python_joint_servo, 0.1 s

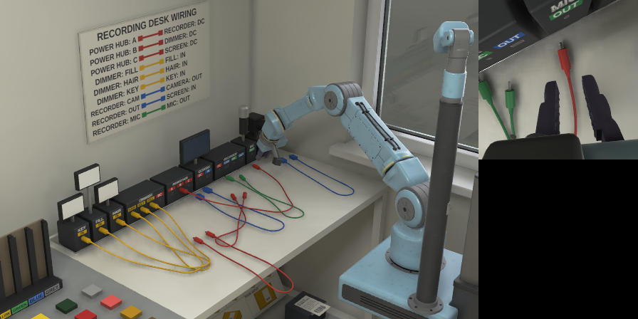R joints 20 56 7 70 -18 29 -2, 769 -208 62, 48 -13 -87, -26 -97 0, 24. Torso joints 522. Base. Camera -686 1741 1155, 57 -71 -41, -78 -62 1
arm.servo_j([0.352, 0.985, 0.123, 1.215, -0.307, 0.501, -0.034])
arm.gripper.move(0.024)
torso.move(0.522)
base.move(0.000, 0.000, 0.000)

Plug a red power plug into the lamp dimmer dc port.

arm.servo_j([0.366, 1.050, 0.148, 1.152, -0.313, 0.501, -0.077])
